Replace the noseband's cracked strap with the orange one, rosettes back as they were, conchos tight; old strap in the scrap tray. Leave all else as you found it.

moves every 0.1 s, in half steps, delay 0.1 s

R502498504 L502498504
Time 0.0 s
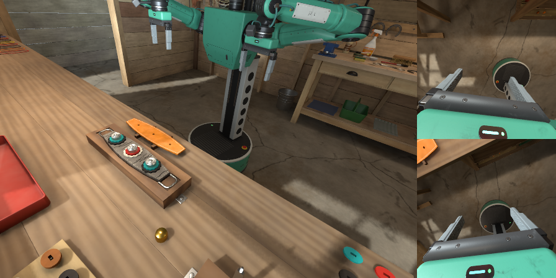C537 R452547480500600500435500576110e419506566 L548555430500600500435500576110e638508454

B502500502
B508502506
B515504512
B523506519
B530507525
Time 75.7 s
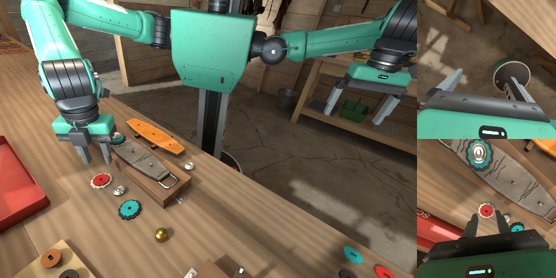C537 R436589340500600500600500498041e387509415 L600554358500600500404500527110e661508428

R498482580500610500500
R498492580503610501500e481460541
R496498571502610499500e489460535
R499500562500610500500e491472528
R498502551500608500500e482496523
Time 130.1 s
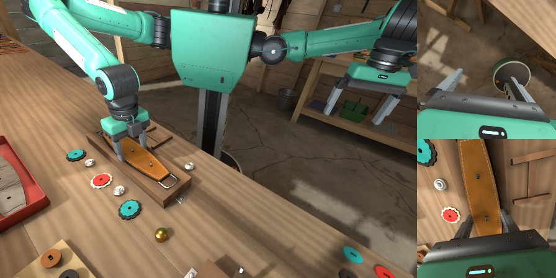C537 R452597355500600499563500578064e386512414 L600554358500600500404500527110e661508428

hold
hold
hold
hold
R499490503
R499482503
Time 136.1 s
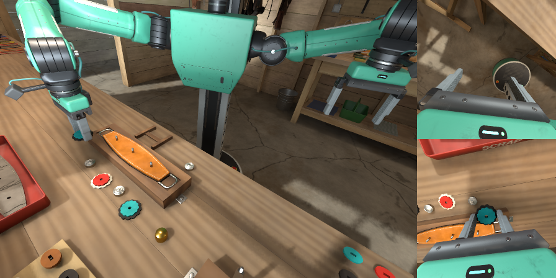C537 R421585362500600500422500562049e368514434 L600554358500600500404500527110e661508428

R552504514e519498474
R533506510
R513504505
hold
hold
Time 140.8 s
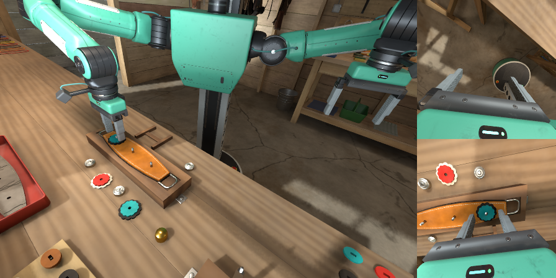C537 R435590368499600500421500561045e370515431 L600554358500600500404500527110e661508428

R449490437499464498500e506510489
R438506424500454500500e509520481
R446530436500450500500e510528478
R464546457500450500500
R480546480500460500500
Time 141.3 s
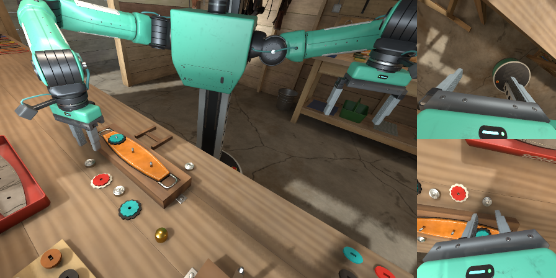C537 R422592352500600500404500528041e371518428 L599555358500600500404500527110e661508428

R493532494498470501500
R498516501498484501500
hold
hold
hold
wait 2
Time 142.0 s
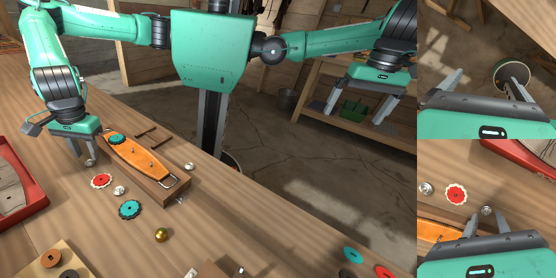C537 R421598350500600500401500510041e371522426 L600554358500600500404500527110e661508428

R499506503
R499514503
R501522502
R501524502
R499522503
R499514503
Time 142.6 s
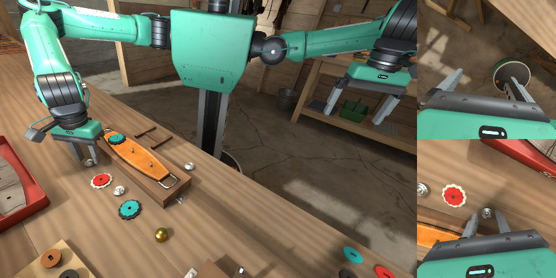C537 R421603350500600500401500510041e372525425 L600554358500600500404500527110e661508428

R499508503
R499506503
hold
hold
R499498503500500500460
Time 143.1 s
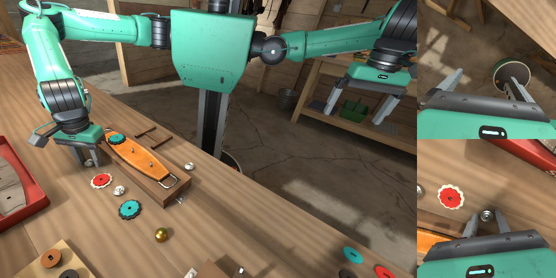C537 R421605350500600500401500511041e372526425 L600554358500600500404500527110e661508428

hold
hold
hold
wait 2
R500488500
R501478502499498498500
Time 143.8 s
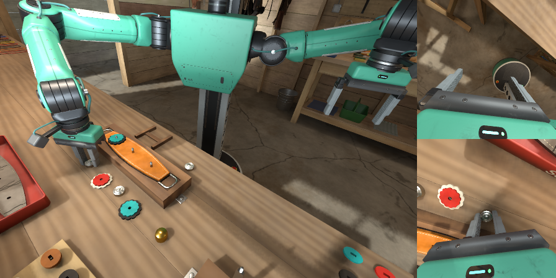C537 R421605350500600500401500511028e372526425 L600554358500600500404500527110e661508428

R499466503499490498500
R501454506500482500500
R507432510500472500500e501468506
R515416520500464500500e501460508
R534424542500460500500e497464514
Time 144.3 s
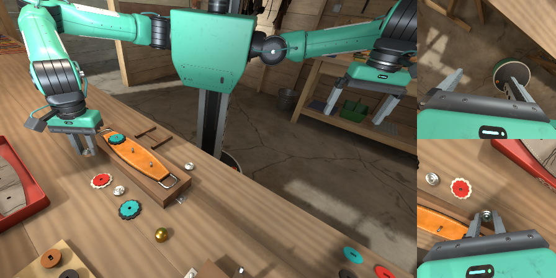C537 R422592351500600500400500494028e371521427 L599554358500600500404500527110e661508428

R551446563500458500500
R555472565500458500500
R548492555500460500500
R533504540502468499500
R520508526502476499500
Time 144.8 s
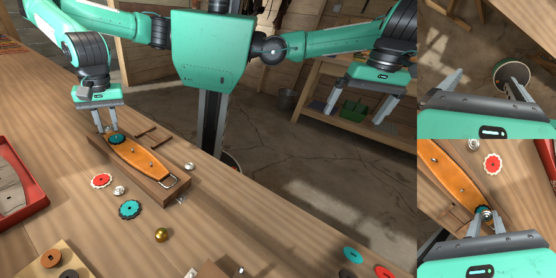C537 R435583365500600499409500458028e370515431 L600554358500600500404500527110e661508428

R508504514
R502500505
hold
hold
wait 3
R496510506500486500500
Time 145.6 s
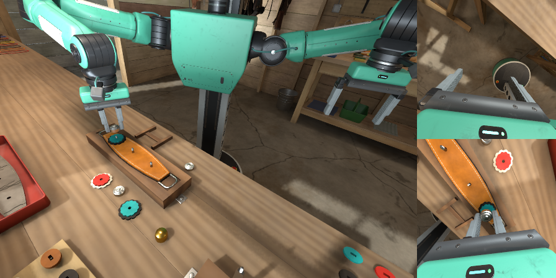C537 R436584367500600500412500452028e370516430 L600554358500600500404500527110e661508428

R492520512500476500500
R492524512500478500500
R492522508499484498500e498506501
R495518504e501506497
R497514503
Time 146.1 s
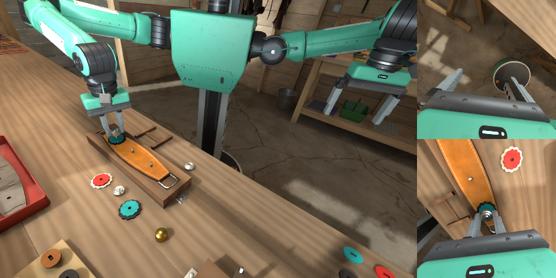C537 R435589369500600500421501438028e368518431 L600554358500600500404500527110e661508428

R499510503
R499508503
R499506503
R499504503
hold
